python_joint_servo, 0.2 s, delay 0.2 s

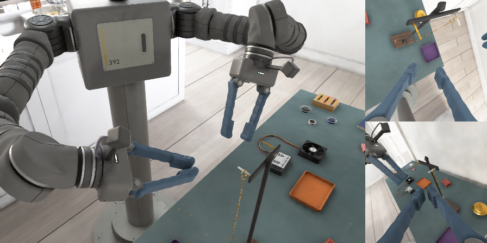R joints 78 25 -56 56 -79 87 -76, 692 -36 362, 3 94 -34, 97 -11 -22, 6. L joints 88 42 -65 100 -123 100 25, 601 127 334, 33 -38 -86, -9 -92 37, 40. Camera 1043 -197 746, -75 32 -58, 38 92 1
right.servo_j([1.364, 0.440, -0.973, 0.981, -1.385, 1.523, -1.332])
right.gripper.move(0.006)
left.servo_j([1.531, 0.734, -1.141, 1.747, -2.143, 1.745, 0.440])
left.gripper.move(0.040)

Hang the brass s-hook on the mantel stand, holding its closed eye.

finish()
